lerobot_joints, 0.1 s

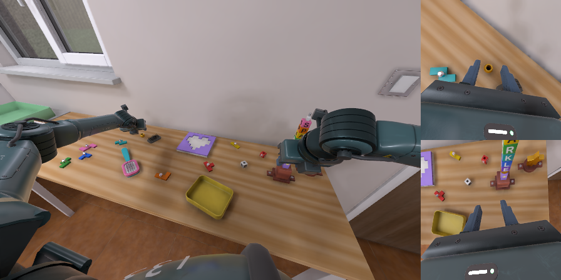R joints 98 43 -90 126 -112 85 76, 451 -119 194, 51 5 -86, 13 -99 2, 42. L joints 82 57 -104 55 -117 34 49, 642 593 61, 62 36 -70, 50 -87 -1, 46. Torso joints 296. Base. Head 16 38. Camera 112 24 497, 76 22 -61, 28 -96 0
{"right_j1.pos": 97.6, "right_j2.pos": 42.8, "right_j3.pos": -89.6, "right_j4.pos": 125.8, "right_j5.pos": -112.4, "right_j6.pos": 84.8, "right_j7.pos": 76.3, "right_grip.pos": 38, "left_j1.pos": 82.1, "left_j2.pos": 57.4, "left_j3.pos": -103.7, "left_j4.pos": 54.6, "left_j5.pos": -116.8, "left_j6.pos": 33.5, "left_j7.pos": 49.3, "left_grip.pos": 42, "t1.pos": 296.2, "forward.pos": 0.0, "left.pos": 0.0, "turn_left.pos": 0.0, "pan.pos": 16.0, "tilt.pos": 37.6}

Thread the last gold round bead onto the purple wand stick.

{"right_j1.pos": 97.6, "right_j2.pos": 42.8, "right_j3.pos": -89.6, "right_j4.pos": 125.8, "right_j5.pos": -112.4, "right_j6.pos": 84.8, "right_j7.pos": 76.3, "right_grip.pos": 38, "left_j1.pos": 81.7, "left_j2.pos": 56.8, "left_j3.pos": -103.6, "left_j4.pos": 53.4, "left_j5.pos": -116.1, "left_j6.pos": 33.0, "left_j7.pos": 48.5, "left_grip.pos": 42, "t1.pos": 296.2, "forward.pos": 0.0, "left.pos": -0.1, "turn_left.pos": 0.0, "pan.pos": 16.0, "tilt.pos": 37.6}
